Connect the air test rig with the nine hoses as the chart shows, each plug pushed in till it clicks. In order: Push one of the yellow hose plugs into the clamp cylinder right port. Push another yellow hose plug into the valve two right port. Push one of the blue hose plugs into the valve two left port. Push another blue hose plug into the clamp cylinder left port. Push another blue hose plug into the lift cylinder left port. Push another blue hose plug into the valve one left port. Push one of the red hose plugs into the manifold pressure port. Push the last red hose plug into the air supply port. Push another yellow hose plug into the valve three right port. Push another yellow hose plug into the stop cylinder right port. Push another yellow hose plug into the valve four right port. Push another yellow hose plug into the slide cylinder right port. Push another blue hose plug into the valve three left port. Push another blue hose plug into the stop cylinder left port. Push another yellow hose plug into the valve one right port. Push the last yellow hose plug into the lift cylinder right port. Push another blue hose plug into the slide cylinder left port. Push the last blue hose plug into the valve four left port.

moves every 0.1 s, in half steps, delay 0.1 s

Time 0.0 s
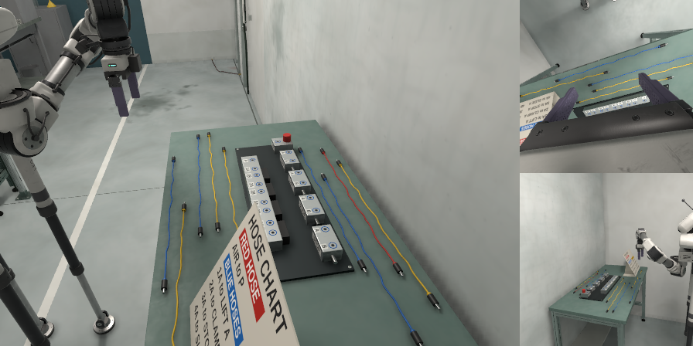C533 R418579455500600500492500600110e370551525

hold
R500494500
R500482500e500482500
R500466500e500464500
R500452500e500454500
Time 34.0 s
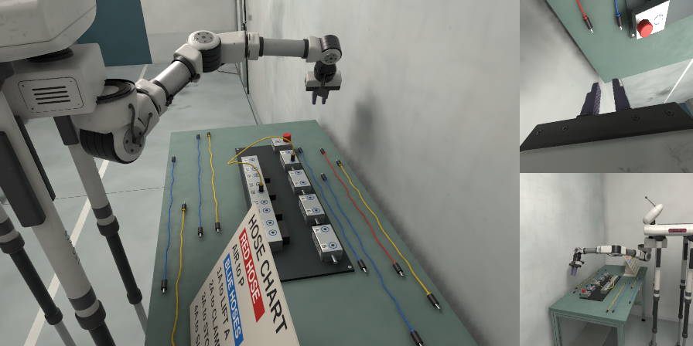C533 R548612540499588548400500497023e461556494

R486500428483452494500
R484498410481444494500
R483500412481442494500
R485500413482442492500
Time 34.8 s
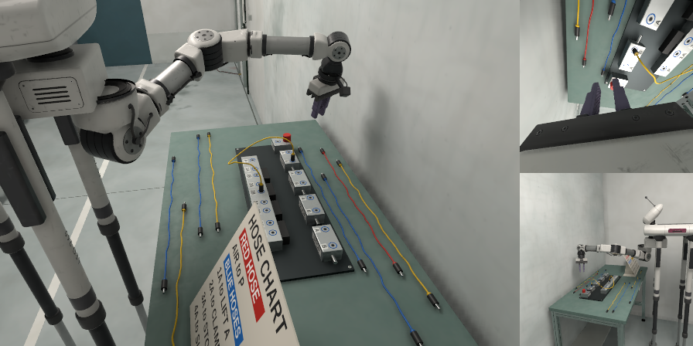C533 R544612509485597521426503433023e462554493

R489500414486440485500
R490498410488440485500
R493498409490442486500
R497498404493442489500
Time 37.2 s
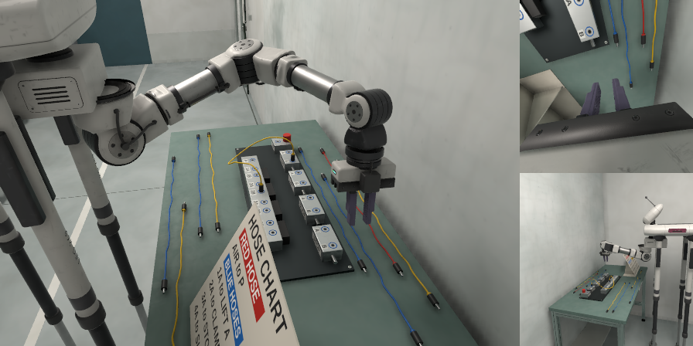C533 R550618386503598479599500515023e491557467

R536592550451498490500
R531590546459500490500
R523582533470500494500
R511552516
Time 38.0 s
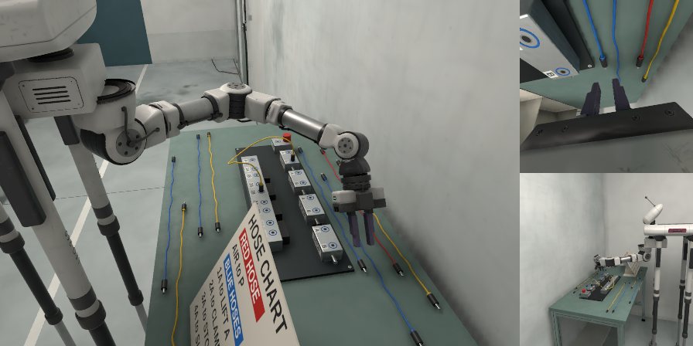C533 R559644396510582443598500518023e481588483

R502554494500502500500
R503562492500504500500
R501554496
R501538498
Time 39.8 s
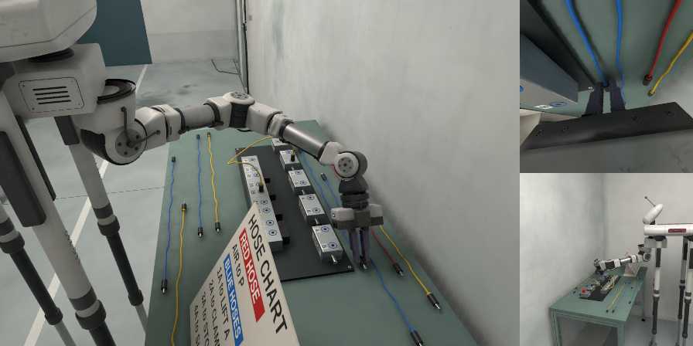C533 R559655397509583445599499514012e482594482

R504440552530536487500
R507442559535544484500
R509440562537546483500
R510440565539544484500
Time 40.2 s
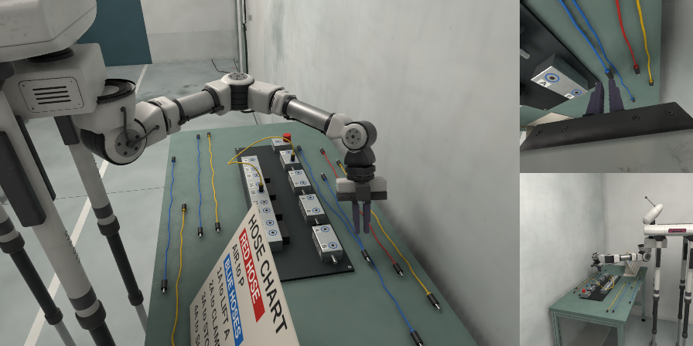C533 R560642408505592462598489485003e483580482

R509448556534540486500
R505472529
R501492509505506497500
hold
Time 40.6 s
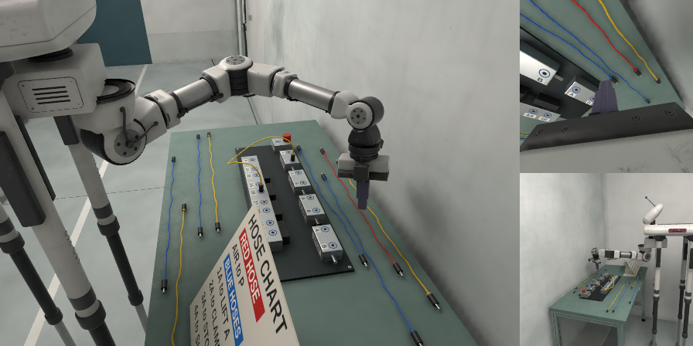C533 R561633417506598479591486462000e484569480

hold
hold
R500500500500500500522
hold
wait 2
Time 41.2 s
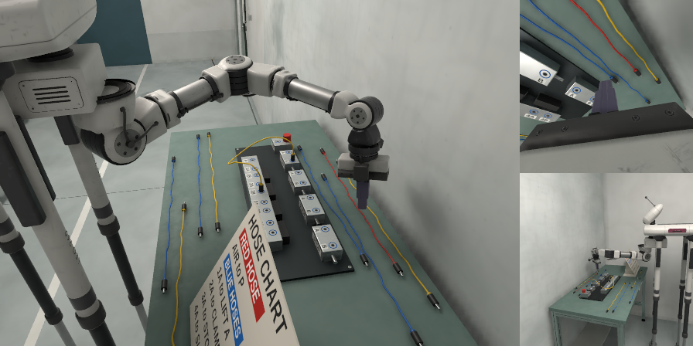C533 R561633418506598479591486461000e483569480

hold
hold
hold
R499512483487486506500
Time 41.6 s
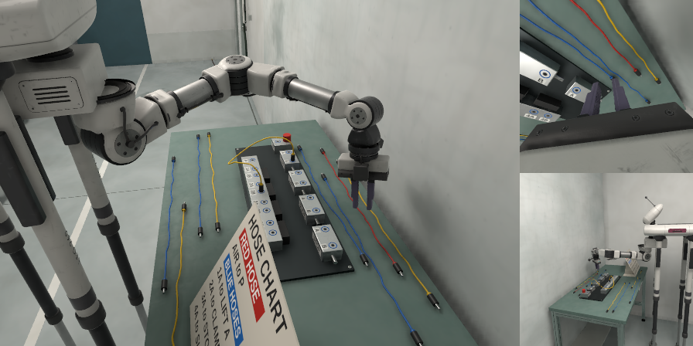C533 R561633418506598479591486462022e483568480

R498526461473468512500
R498534451465458518500
R496534448462456519500
R496532448463454517500
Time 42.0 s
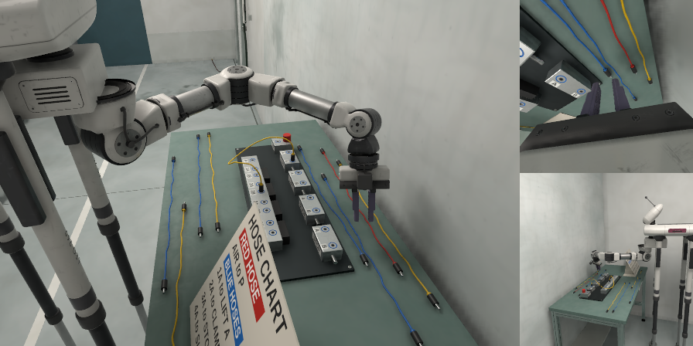C533 R561638409504592461599490487022e484575481

R498532449463456517500
R499522464473470512500
R501510484488486504500
R501500498497496501500
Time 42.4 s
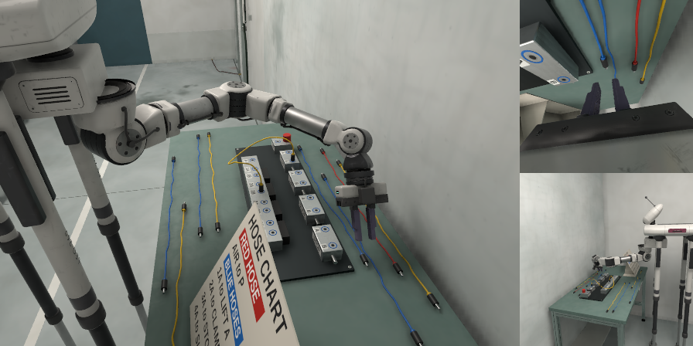C533 R561644400508582443599500514022e481587483

hold
R500500500
R501520498500502500500
R504546495
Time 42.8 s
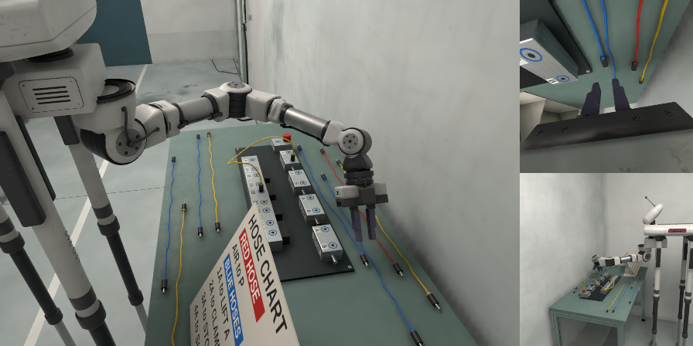C533 R561644400509582443599500515022e481587484

R504556495500502500500
R503552497
R503538499
R500526500
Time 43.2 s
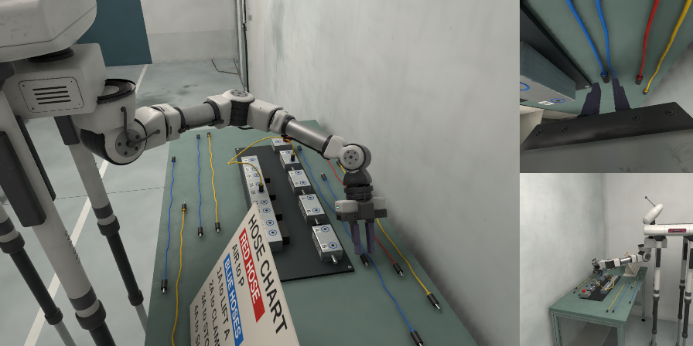C533 R561655399508582443599500514022e482592482

R500516500
hold
hold
R500500500500502500478
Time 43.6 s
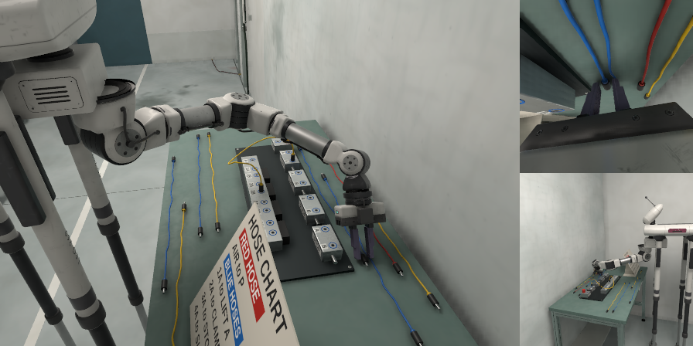C533 R561658399508582443599500514022e483594481

hold
hold
hold
hold
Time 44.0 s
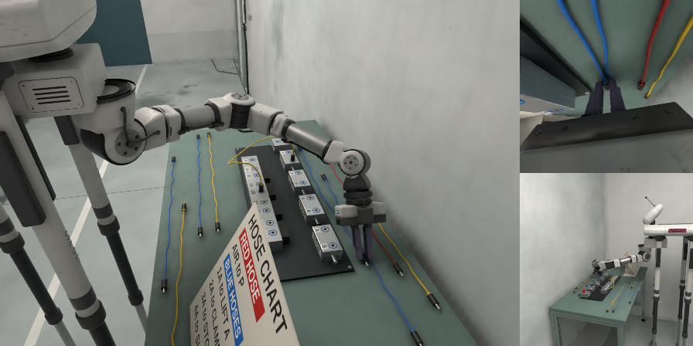C533 R562658399507582443599500513012e483594481

hold
R501468511504502499500
R502432526513506498500
R510408546528516497500
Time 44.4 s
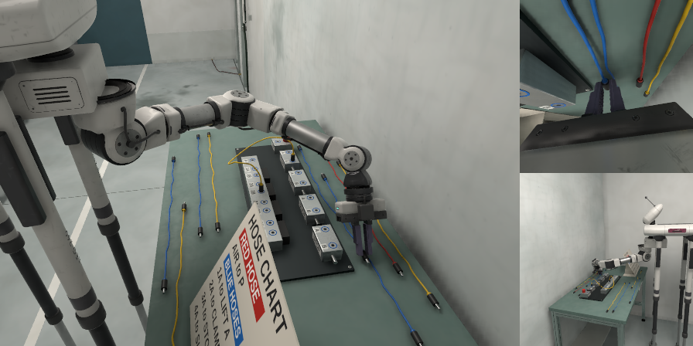C533 R562653401507583445599499512012e483593481

R516400560541526497500e524404479
R522392566549532498500
R521392568552532496500
R517398569551534494500
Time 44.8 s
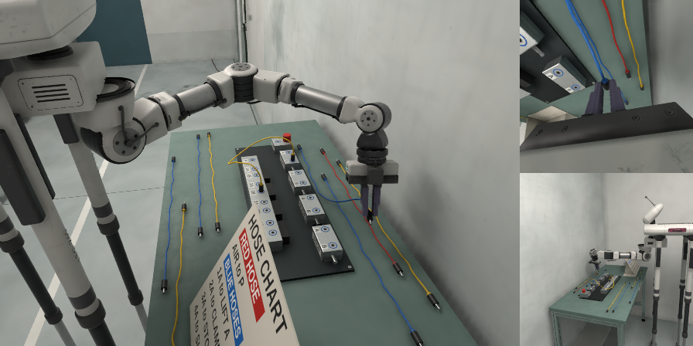C533 R565631414501596471600497492012e487573478

R511408569547536491500
R499428567542538489500
R487448565537542485500
R473470563531546483500e454474535
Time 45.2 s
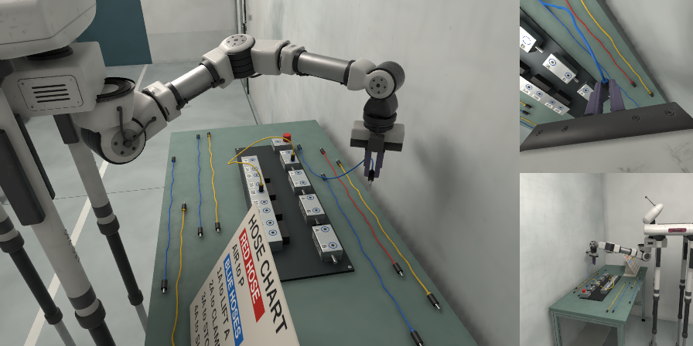C533 R566613428505600503593496464012e487554473

R463486559527550482500e442496554
R459496558525552481500e431498561
R458496556523552480500e423510567
R456496555520552477500e415528571
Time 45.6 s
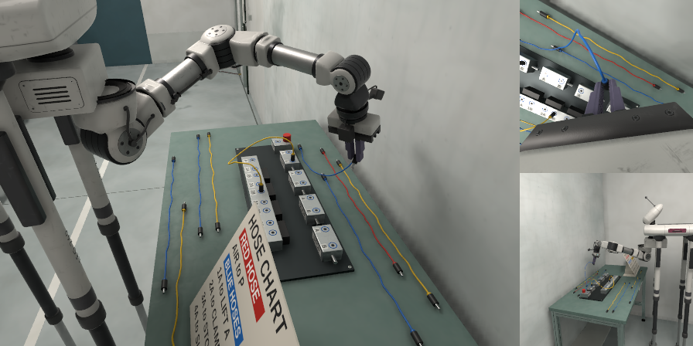C533 R558610441523595518573495432012e474550483

R456498555517552476500e400526570
R457496553515552475500e388520564
R456496549513552473500
R457496547510552472500
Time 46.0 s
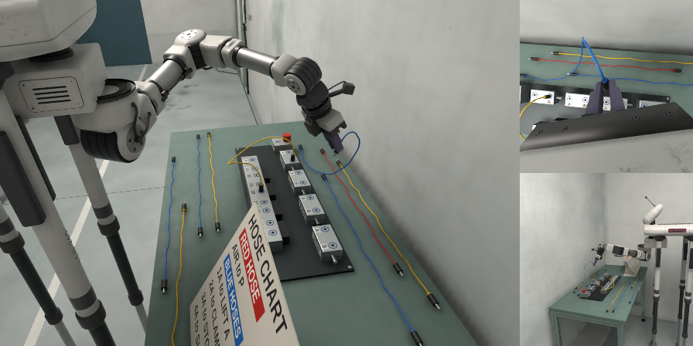C533 R548609453547587516540495408012e453555497

R457496547505552472500
R455496546503552472500
R454496543501554471500
R451500540501554471500
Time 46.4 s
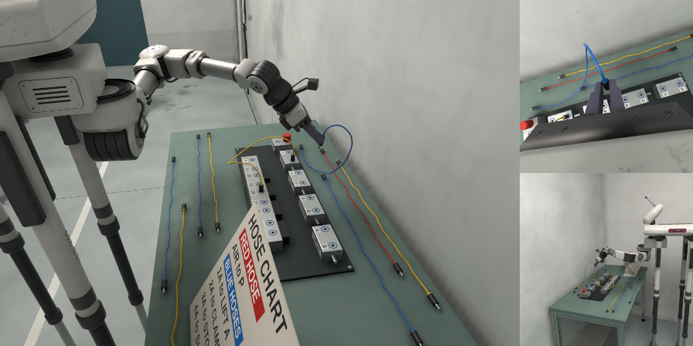C533 R539609462567574497501495400012e424567506

R446508535500554475500
R438520528498556480500
R432532519499558485500
R425544511499560489500
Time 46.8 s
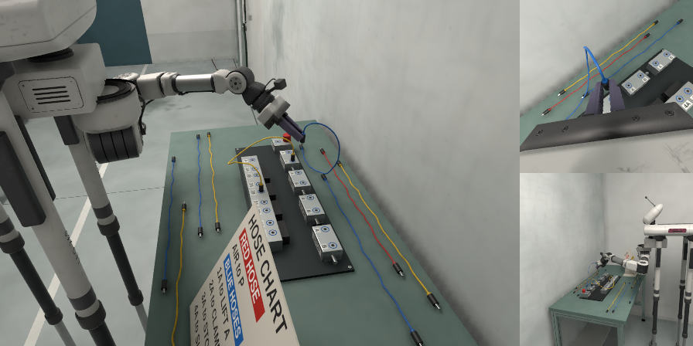C533 R526611469572562468461498408012e398586505

R417554502500562494500
R411562495499564497500
R410566493500562500500
R418568493499558502500
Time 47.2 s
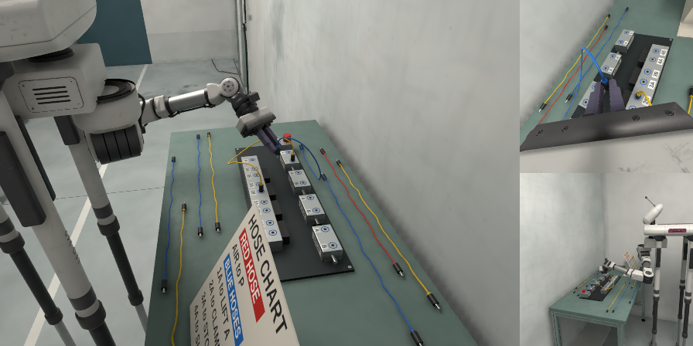C533 R508623469554557438425501434012e389606498

R430566495499550502500
R456564498501530503500
R484558499
R496536499501504503500
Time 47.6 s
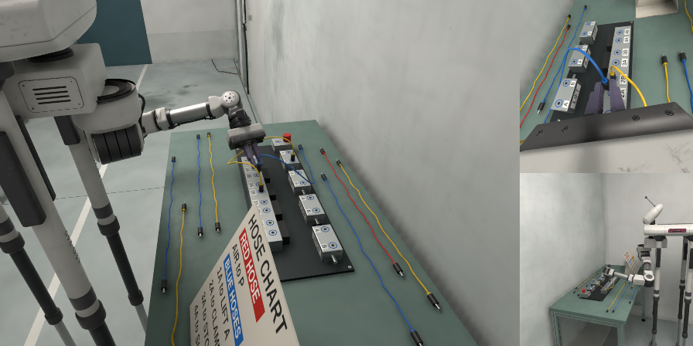C533 R496636469536557426410501457012e388614495

hold
hold
hold
hold
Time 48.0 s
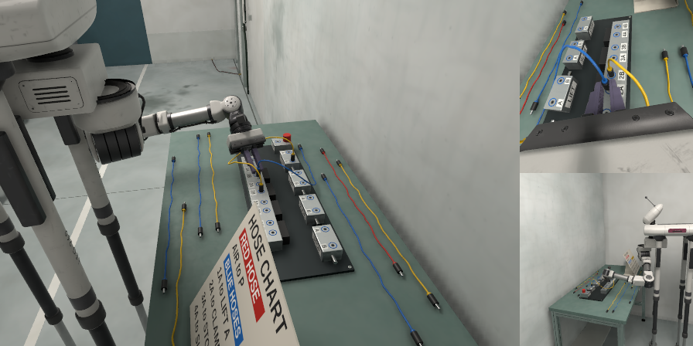C533 R496639469534557425409500458012e388616494

hold
R501506496
R503510492
R503512492
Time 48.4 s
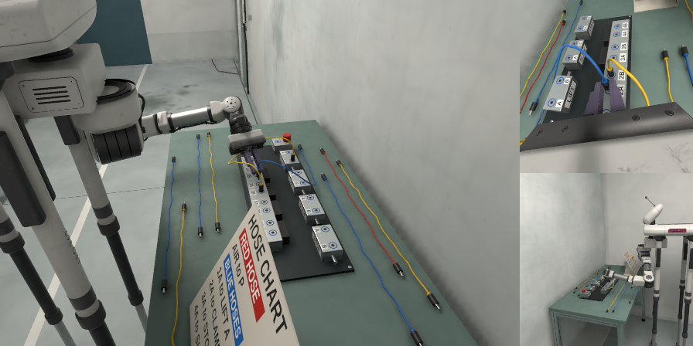C533 R496640468534557425409500458012e388616494

R502514494
R501514498
R500512500
R500512500
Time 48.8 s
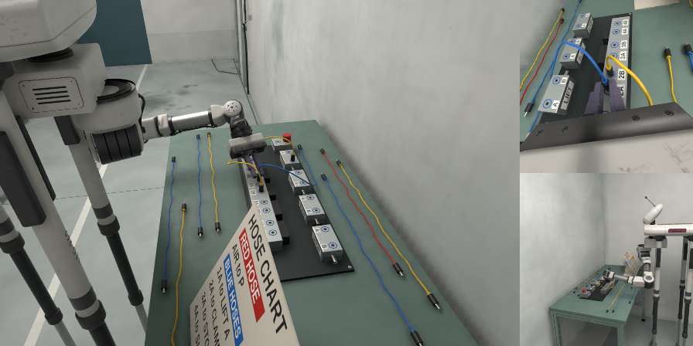C533 R496643467534557425409500458012e388618493

R500512500
R500512500
hold
hold
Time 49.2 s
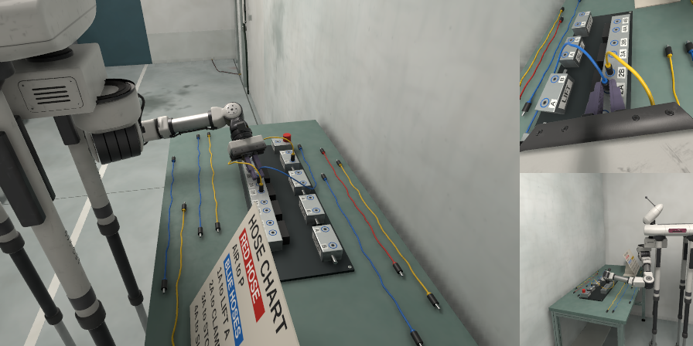C533 R496644467535557425409500458012e388619493

hold
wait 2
R500512500
R500520500
R500526500
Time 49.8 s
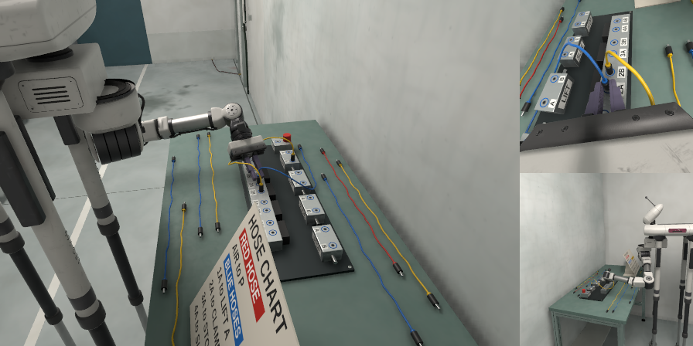C533 R496645467535556425409500458012e388619493

R500530500
R500522500
hold
R500510500
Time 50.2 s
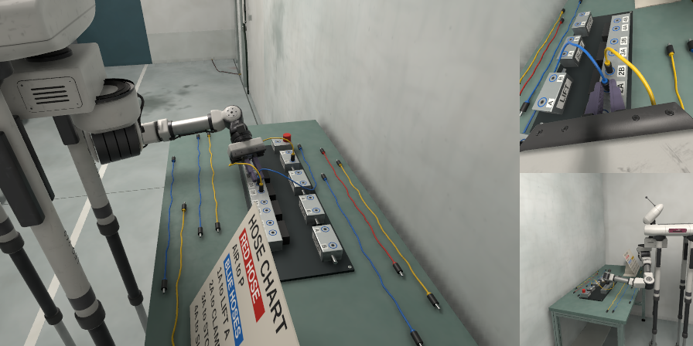C533 R496646467535555424409501458012e388620492

R500500500
R500496500
hold
hold
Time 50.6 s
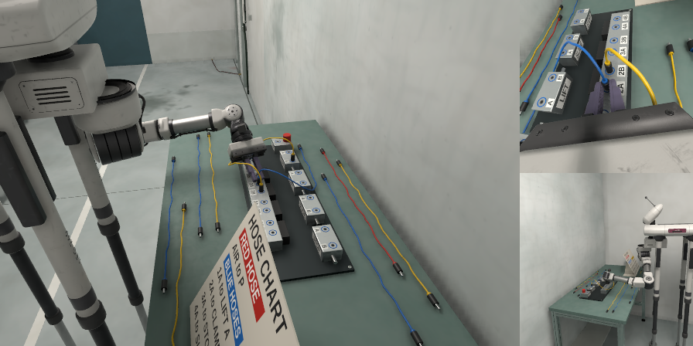C533 R496646467534557425409500458012e388619493

R499496502500500500510
hold
hold
hold
R499500502
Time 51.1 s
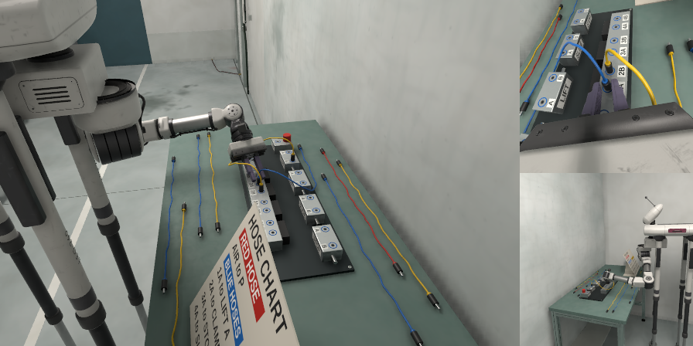C533 R496645467534557426409500458022e388619493

R497488509
R491474520
R487468525
R488468523
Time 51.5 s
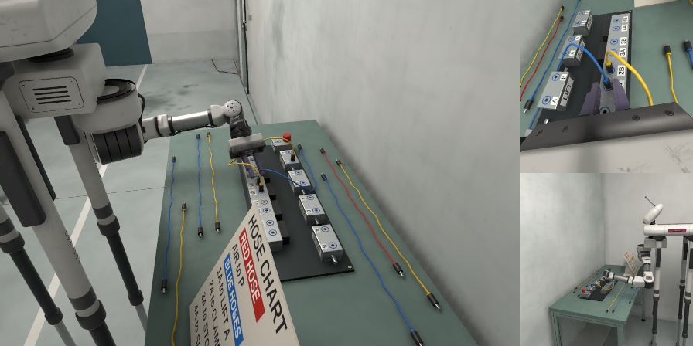C533 R495642469534557426409500458022e388617494

R493482515
R498494506
hold
hold
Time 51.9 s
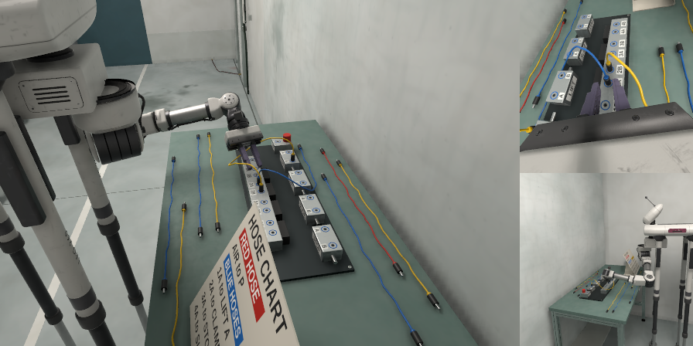C533 R494638473534557426409500458022e387615494

Re499490504
Re494464513
Re492442518
Re494434519
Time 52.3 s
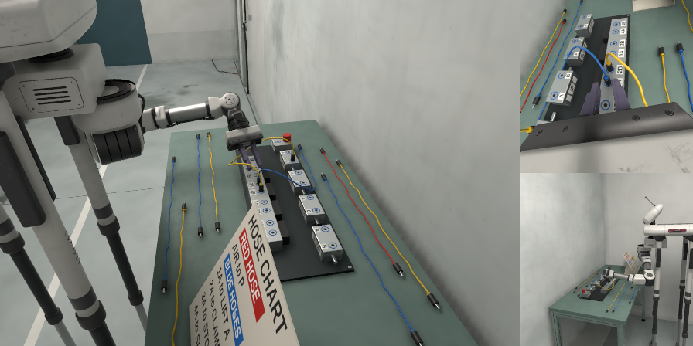C533 R494638473534557426409500458022e386611495

Re494432517
Re499436515
Re503456509
hold
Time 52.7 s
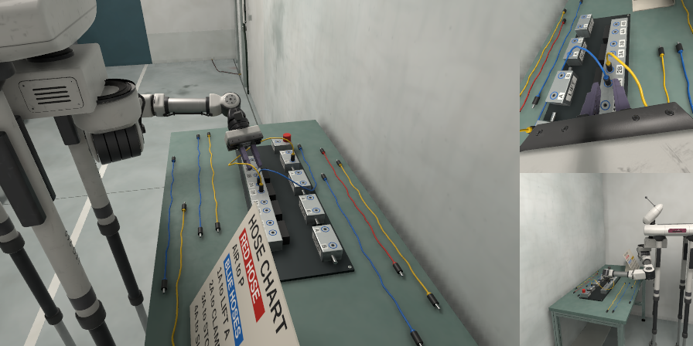C533 R494638473534557426409500458022e385597499

hold
hold
R493480521502500501500
R488456542506502502500
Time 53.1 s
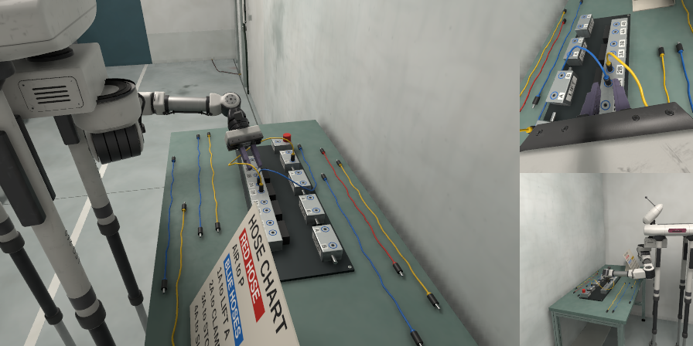C533 R494638473534557426409500458022e386595500

R500430551520504509500
R521416551533508513500e545388524
R536420556543510517500e571374522
R547436567547510518500
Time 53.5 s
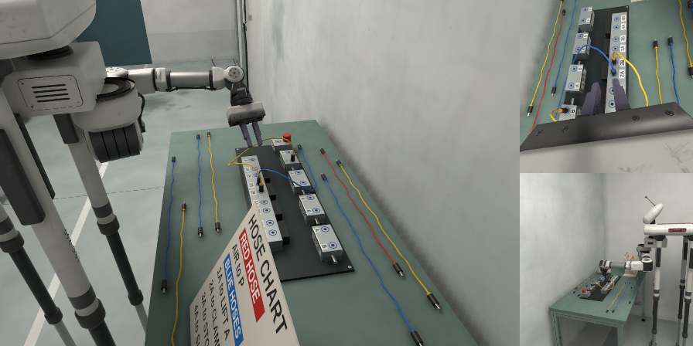C533 R495622485527572436408501462022e390580502

R562462580551510517500
R572482594554510516500
R576498601556510515500
R578506607558512515500
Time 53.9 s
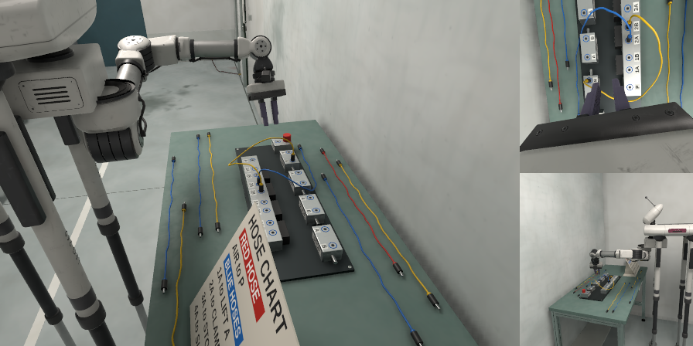C533 R508615503512593466405501470022e410560505

R579508609558512515500
R576512606558510515500
R567530594557510513500
R557554582556510510500
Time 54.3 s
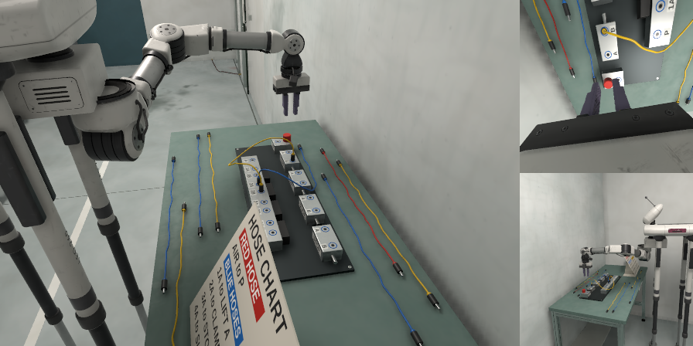C533 R525616525499600507402500478022e435552501

R545582568554510510500
R533604551548510508500
R522610535539508505500
R511598523527506503500
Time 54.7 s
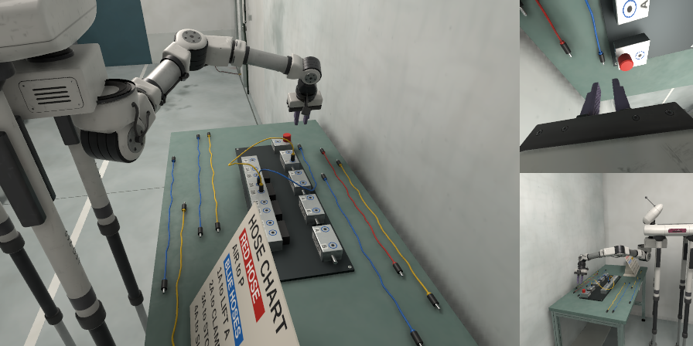C533 R534633538494591542401500485022e450556499

R504562512
R499526504504502501500
R498506499
hold
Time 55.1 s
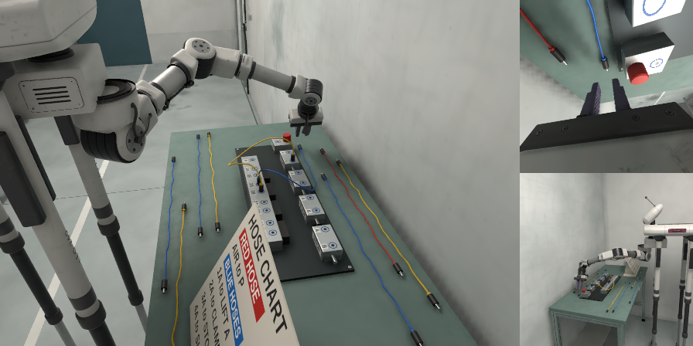C533 R535643541494587550401500488022e455562498

hold
hold
hold
R500502500
hold
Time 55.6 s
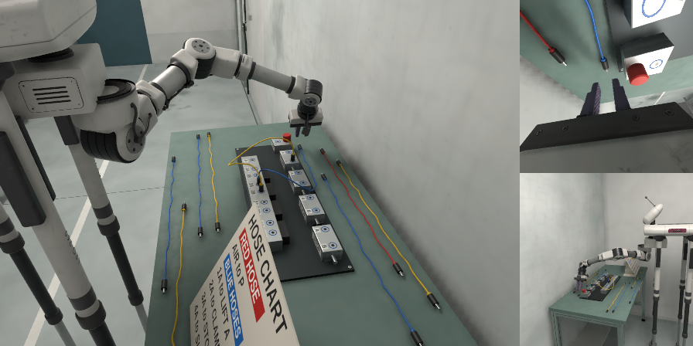C533 R535644541494587550401500488022e455562498

R500502500
hold
hold
R497528501
R497554503
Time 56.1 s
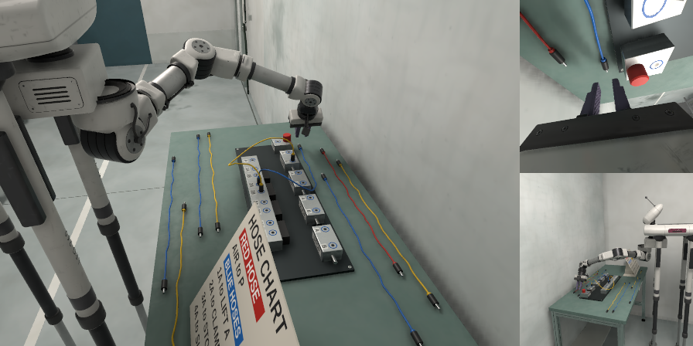C533 R535644541494587550401500488022e455562498

R497560501
R499548502
R497534501
R498522499
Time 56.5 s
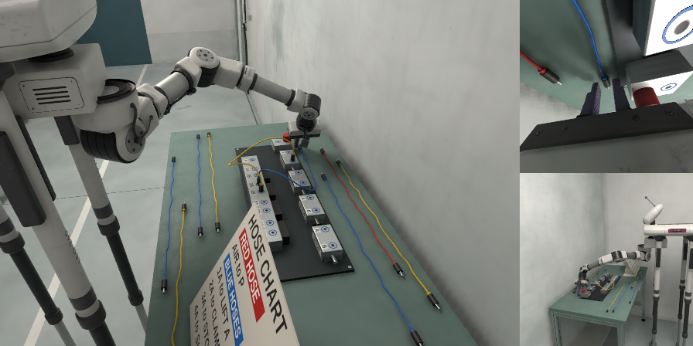C533 R534656541493587550401500488022e456568499

R500512500
hold
R500502500500500500477
hold
hold
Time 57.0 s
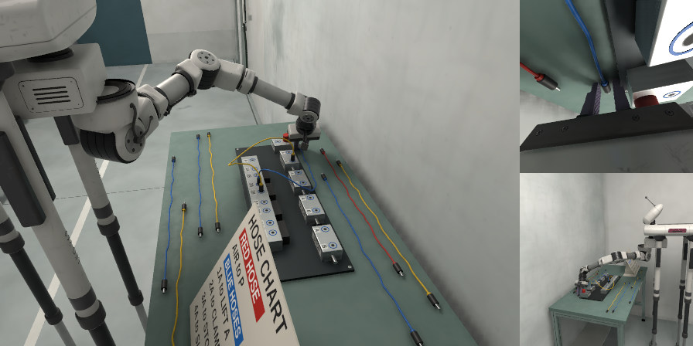C533 R534658541493587550401500488022e457570499

hold
hold
R502502501
hold
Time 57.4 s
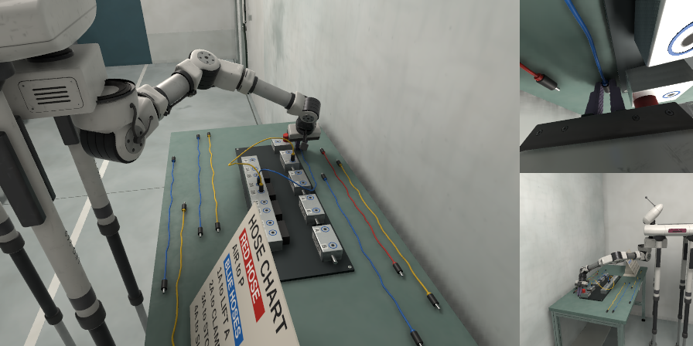C533 R534658541493587550401499488012e457570499

hold
R500470494495496496500
R501436485489494496500
R498410482473486491500
R496402482458478486500
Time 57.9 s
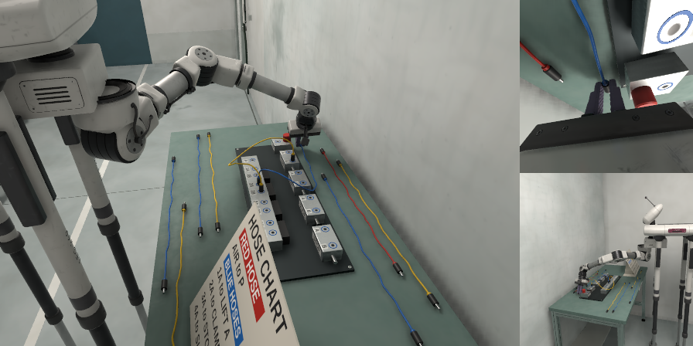C533 R534652540494588546401501485012e455566499

R495398484450474485500
R496396482446474484500
R496396480446474484500
R492400478447474482500
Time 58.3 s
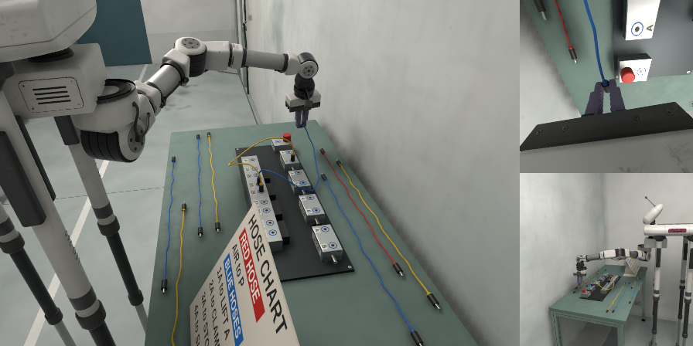C533 R533630535499599514406504467012e448561501

R487418470449474481500
R475438462451472477500
R466464451452472473500
R460488444453474471500
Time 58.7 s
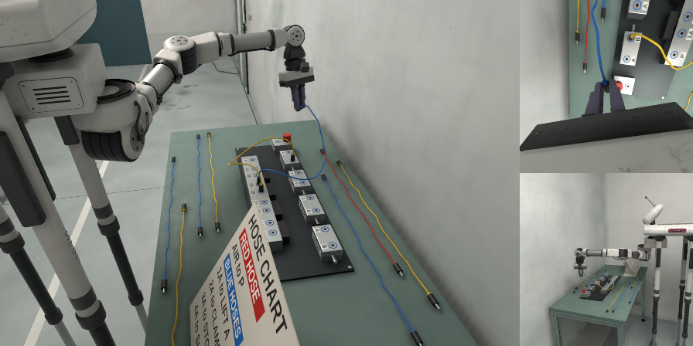C533 R530613529515596479415502448012e440560503

R463516447454474468500
R472540459457474464500
R484564471458472463500
R494580481460472461500e418626492
